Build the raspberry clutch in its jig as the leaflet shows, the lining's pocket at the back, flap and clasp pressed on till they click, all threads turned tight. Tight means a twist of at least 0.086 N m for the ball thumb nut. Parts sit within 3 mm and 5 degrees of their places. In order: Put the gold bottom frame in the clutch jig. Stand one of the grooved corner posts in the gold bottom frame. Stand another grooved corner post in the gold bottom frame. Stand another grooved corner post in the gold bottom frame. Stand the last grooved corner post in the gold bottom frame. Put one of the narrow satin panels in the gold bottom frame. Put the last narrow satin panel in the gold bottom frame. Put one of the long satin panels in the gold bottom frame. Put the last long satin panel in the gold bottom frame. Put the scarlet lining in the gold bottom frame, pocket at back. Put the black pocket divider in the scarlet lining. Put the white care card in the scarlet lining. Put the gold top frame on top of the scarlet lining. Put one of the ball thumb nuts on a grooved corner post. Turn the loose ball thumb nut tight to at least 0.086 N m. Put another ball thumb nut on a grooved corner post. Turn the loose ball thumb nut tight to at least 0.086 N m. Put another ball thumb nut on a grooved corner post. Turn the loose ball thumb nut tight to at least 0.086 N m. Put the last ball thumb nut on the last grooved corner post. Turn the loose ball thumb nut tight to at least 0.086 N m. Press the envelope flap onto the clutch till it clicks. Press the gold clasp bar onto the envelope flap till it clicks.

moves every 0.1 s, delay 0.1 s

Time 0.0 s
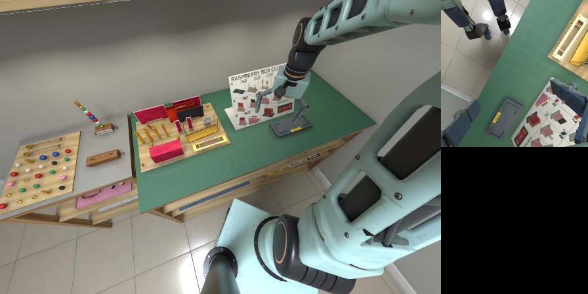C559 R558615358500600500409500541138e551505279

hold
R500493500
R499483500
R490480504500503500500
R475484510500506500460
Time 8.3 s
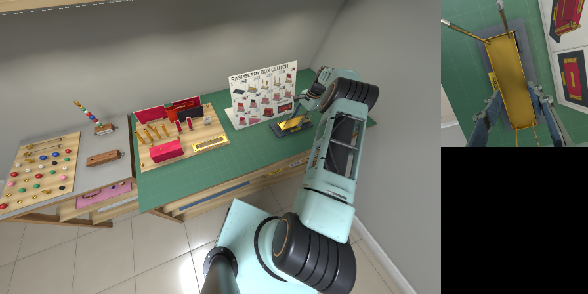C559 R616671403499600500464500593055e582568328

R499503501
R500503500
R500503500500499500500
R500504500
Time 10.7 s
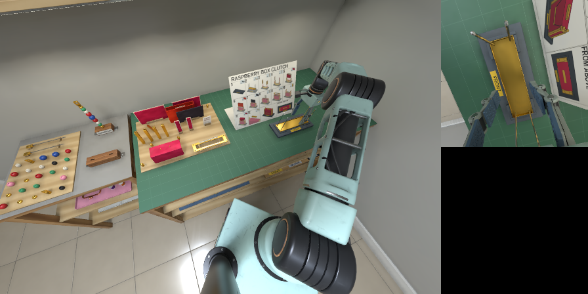C559 R615662403500600501465499594066e581564327

R477452487499495500460
R462469479499488500460
R452485474499484500460
R447495472499483500468
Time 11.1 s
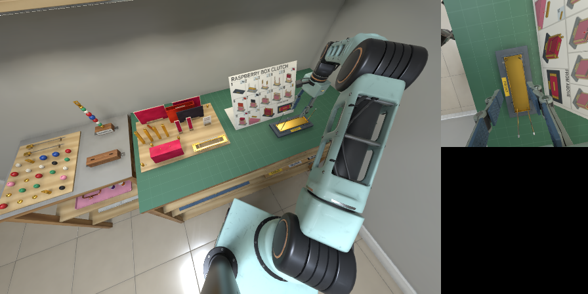C559 R603644396500600501454499589048e575544321

R447499472499483500500
R452500473499485500500
R460502478499488501500
R476506487499493501500
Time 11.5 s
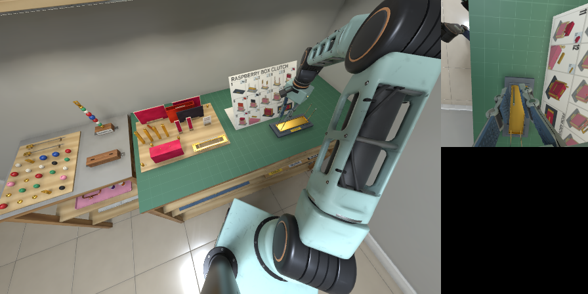C559 R581644385501600501434500575022e565528312

R489509494499497501500
hold
R499502500
hold
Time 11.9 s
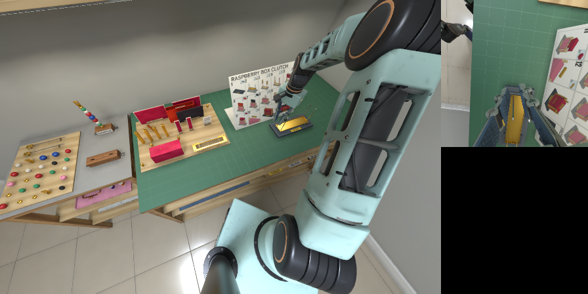C559 R577646382500600500431500572022e562526310

hold
B500500502
B500501508
B500503519
B500505531
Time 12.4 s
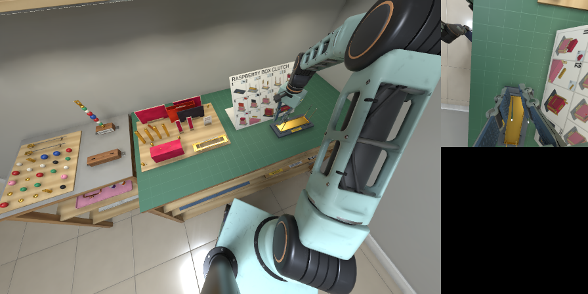C559 R577646382500600500431500572022e562526310

B501506542
B501507552
B501508560
B500509567
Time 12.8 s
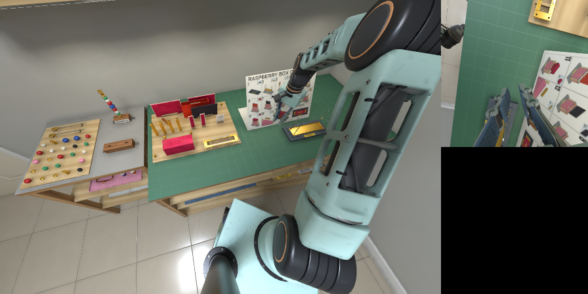C559 R577646382500600500431500572022e562526310

B500510573
B500511577
B501511578
B501511578
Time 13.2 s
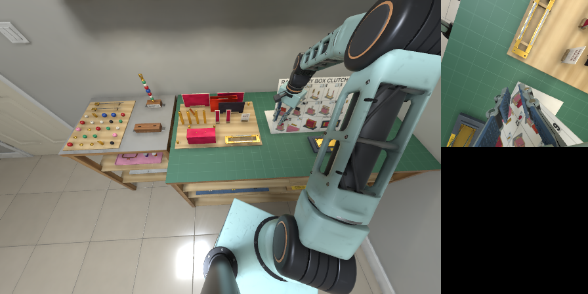C559 R577646382500600500431500572022e562526310

B501511576
B500511574
B500509567
B500508560
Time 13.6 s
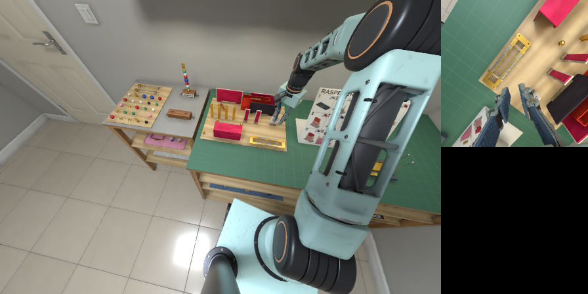C559 R577646382500600500431500572022e560526311

B501507552
B501506543
B501505533
B500503521
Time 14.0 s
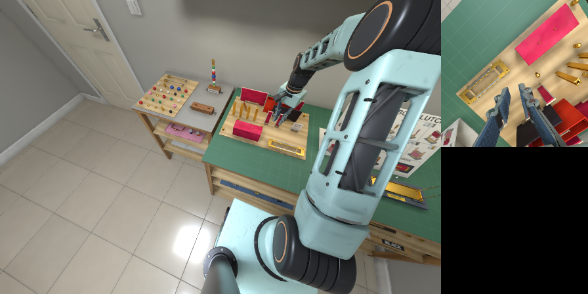C559 R577646382500600500431500572022e562526311

B500501509
hold
hold
hold
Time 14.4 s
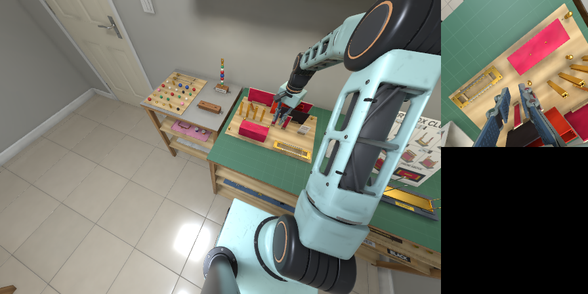C559 R577646382500600500431500572022e562526310

hold
R493500507500498500500
R484499517500496500500
R472499529501492499500
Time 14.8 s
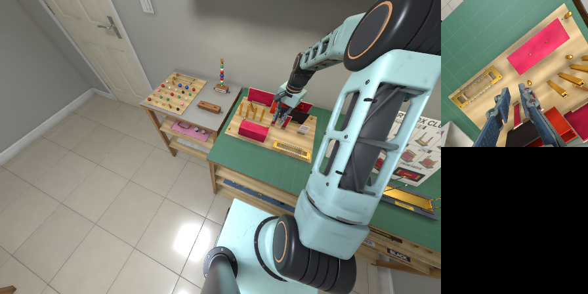C559 R576646383500600500430500572022e562527311

R463499538501490499500
R456499544501488499500
R455499546502488499500
R454499546502488499500
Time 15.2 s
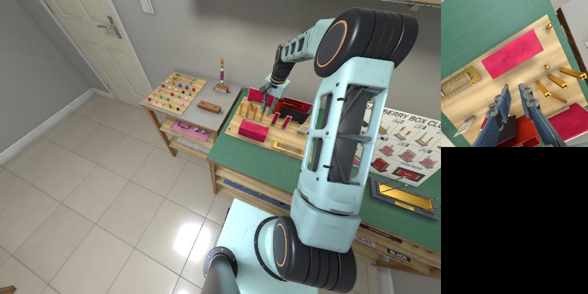C559 R561646399501600501421500561022e556535320

R454498546502487498500
R458500543502488499500
R465500537502490499500
R475505527501493499500
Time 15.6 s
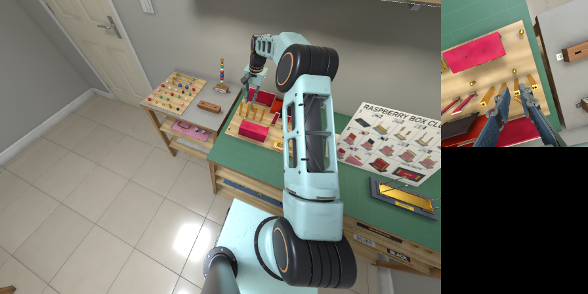C559 R541645418502600503411501546022e546552331

R487514514501497500500
R497515504
R501506501
hold
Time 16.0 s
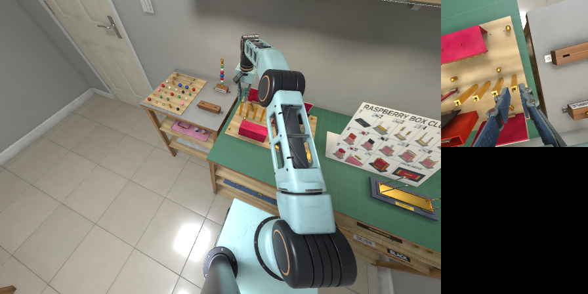C559 R534650425503600503408501540022e541566336

R500500501
hold
R500504500
R500509500500501500500
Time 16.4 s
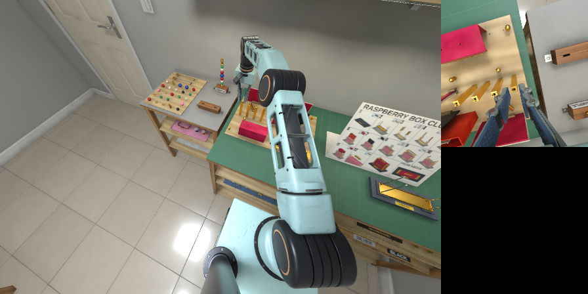C559 R534650425503600504408501540022e541566336

R501513500
R500513500
R500509500
hold
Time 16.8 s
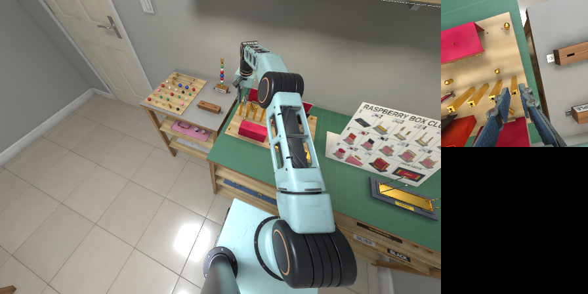C559 R534655425503600504409501541022e541568336

hold
R500500500500500500478
hold
hold
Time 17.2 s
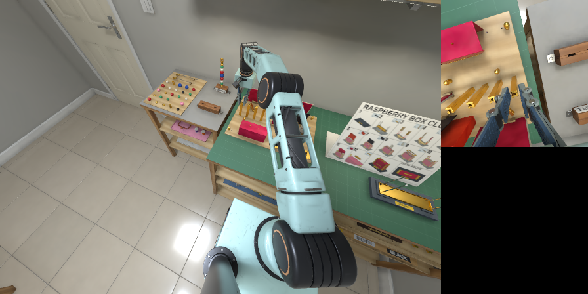C559 R534656425503600504409501541018e541568336

hold
hold
hold
hold
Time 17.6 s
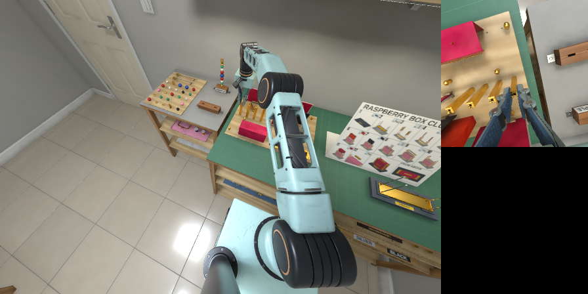C559 R534656425503600504409501541013e541568336

hold
R500490500
R500477500
R500460500
R501449499
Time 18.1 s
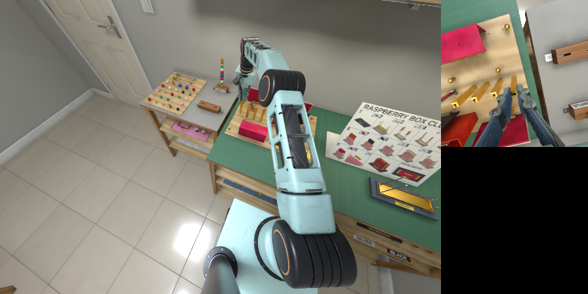C559 R534649425503600504409501541013e541566336

R506442495503500500500
R513444488505500500500
R527457477
R540473467499500500500
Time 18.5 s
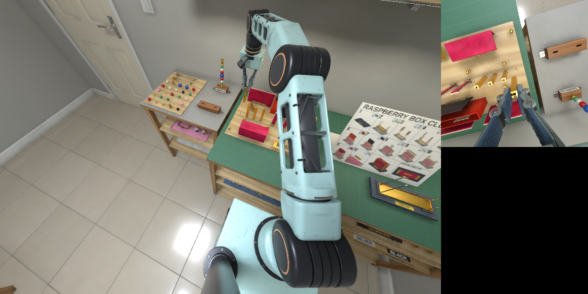C559 R538625422503600509409499541013e543550330

R546489462496500500500
R548495461495500500500
R549497460496500500500
R549496460
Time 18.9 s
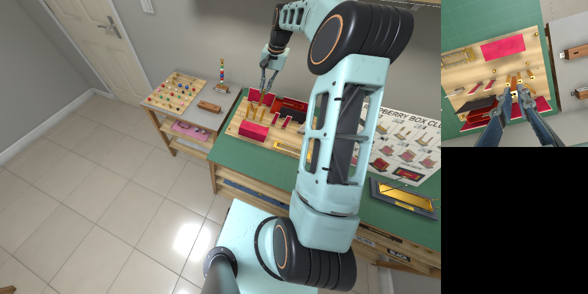C559 R559620405503600505409500541013e553532317

R550496459
R548497460
R548498461
R549497461
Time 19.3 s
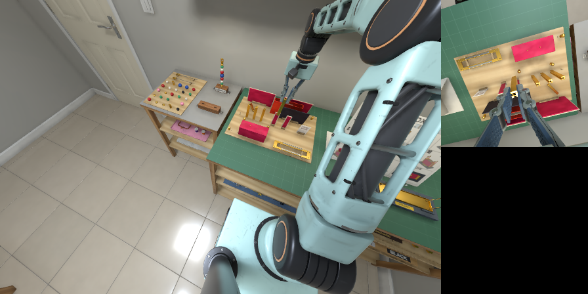C559 R580619388502600505409500541013e561521304

R549496460
R548496460
R548497461
R549497461
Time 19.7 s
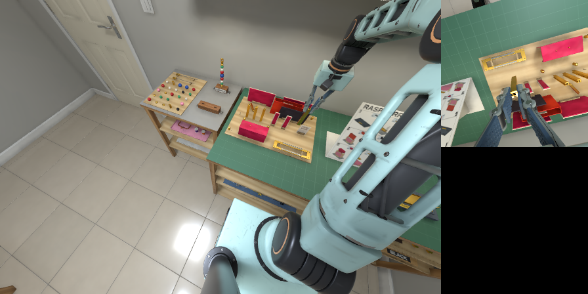C559 R604617369503600505409500541013e568514291

R549497460
R549497460e516497481
R549497460
R549496460
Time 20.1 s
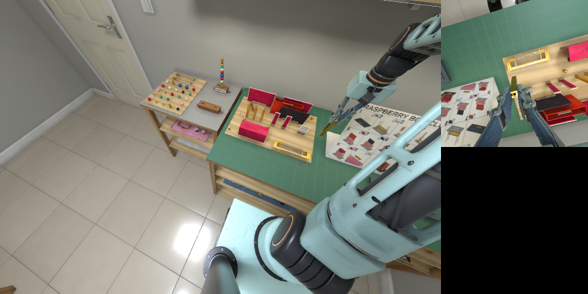C559 R626616351502600504409500541013e575512282

R548496462
R549497461
R550498460
R548497460
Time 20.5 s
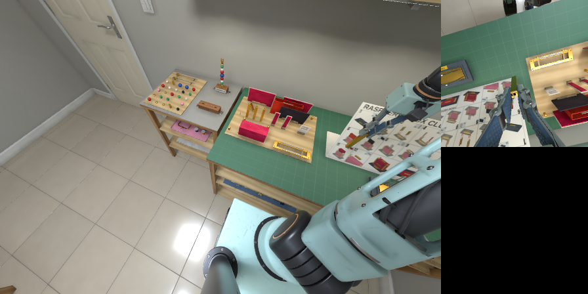C559 R644615336502600504409500541013e580512278

R549497460
R548497461
R549497461
R549496460
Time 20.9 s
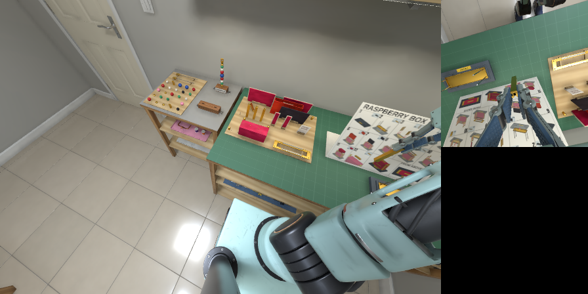C559 R665613319502600504409500541013e589516274

R549497461
R547499463
R538509469500500500500
R525519479
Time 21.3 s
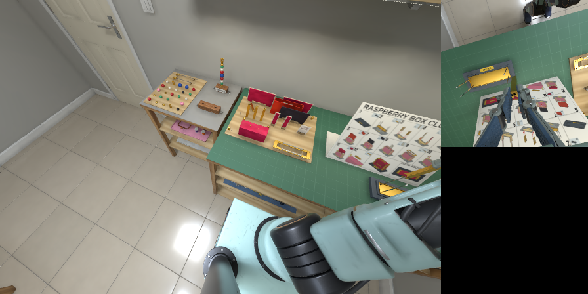C559 R686613302502600504409500541013e602523270

R512522491
R504519498
R500511500
hold
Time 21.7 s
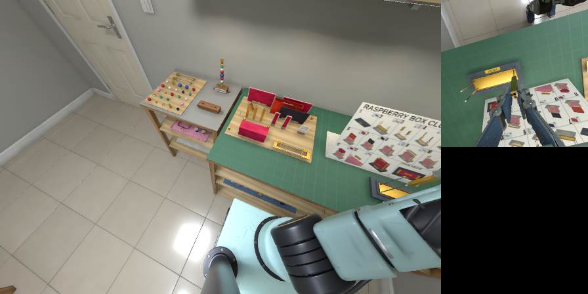C559 R691621298502600504409500541013e608529269

hold
hold
R500500501
R501502501
R502504501
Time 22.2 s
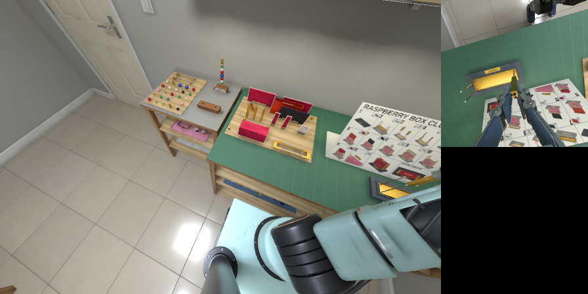C559 R691621298502600504409500541013e608529269

R502506501
R501506500
R500505500
R500504500
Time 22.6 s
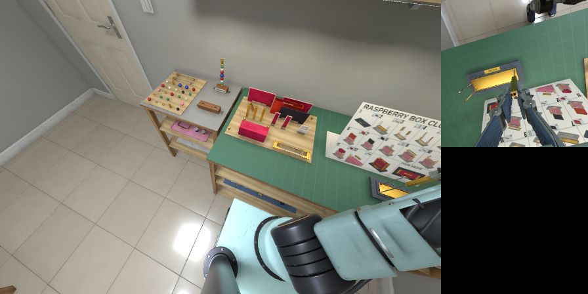C559 R691624299502600504409500541013e609530270

R500503500
R500501500
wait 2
R500510500
R500520500
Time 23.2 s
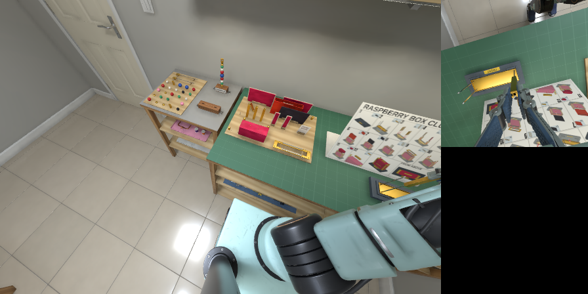C559 R691625299502600504409500541013e609530270

R501533500
R501536501
R500530500
R500530500
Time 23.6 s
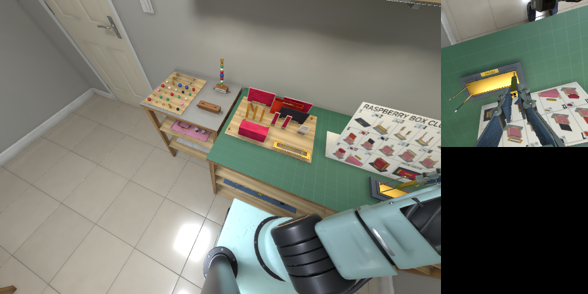C559 R691636299502600504409500541013e611534270

R501531500
R500528500
R500521500
R500513500
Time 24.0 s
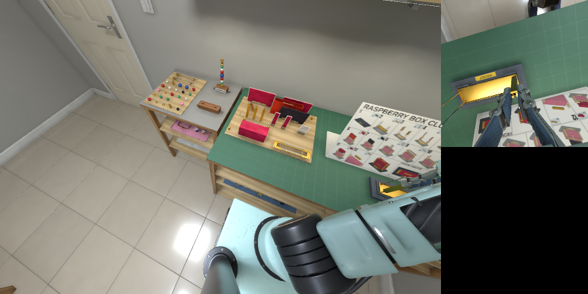C559 R691649299502600504409500541013e615538272

R500506500
hold
hold
R500500500
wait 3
R500500500500500500510
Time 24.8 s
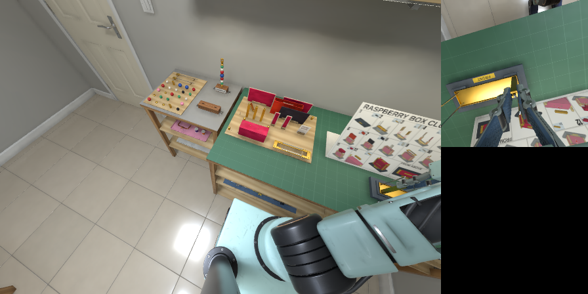C559 R691652299502600504409500541013e616540272

R500500500500500500509
hold
hold
R500497500
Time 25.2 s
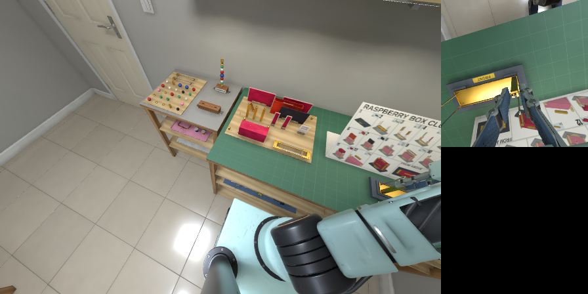C559 R691652299502600504409500541022e616540272

R500488500
R497476503500499500500
R489463509500498500500
R477463519500494500500
